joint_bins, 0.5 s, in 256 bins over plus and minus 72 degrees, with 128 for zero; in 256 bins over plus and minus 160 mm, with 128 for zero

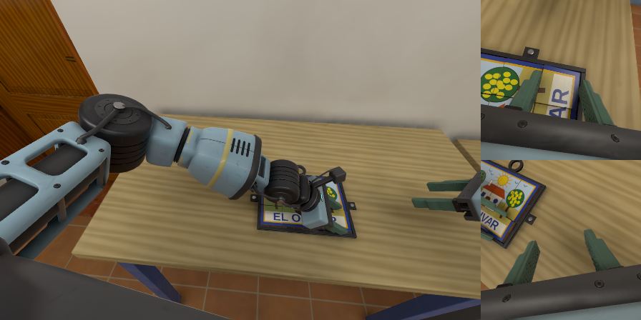R joints 61 65 -39 103 -91 60 -26, 540 -323 107, 41 51 -76, 77 -64 -1, 64. L joints 106 8 -113 87 -103 17 5, 482 -152 28, 15 -74 -65, -99 -15 -5, 54. Torso joints 447. Base. Head 14 47. Camera 168 19 520, 66 16 -73, 24 -97 0

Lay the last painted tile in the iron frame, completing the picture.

128 128 128 128 128 128 128 148 128 128 128 128 128 128 128 159 128 128 128 128 128 128
